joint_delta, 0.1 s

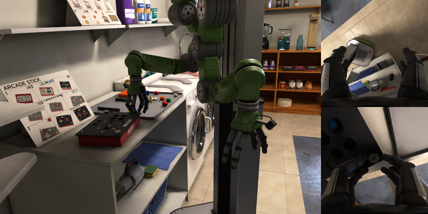R joints -12 -54 76 83 132 131 -71, 339 -142 72, 0 0 -100, -81 -58 -1, 32, tips 19 -24 147, 18 24 146, -18 24 147, -18 -24 147. L joints 89 -33 36 114 108 162 -138, 85 439 75, 0 0 -100, 92 39 0, 126, tips 18 74 147, 18 -74 147, -18 -74 147, -18 74 147. Torso joints 799. Base. Camera 498 1123 477, -20 -93 -29, -97 23 -5

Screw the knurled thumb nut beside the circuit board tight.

R514497483524495510201500t500500500i500500500m500500500r500500499 L500495508495507493507500 B500500500
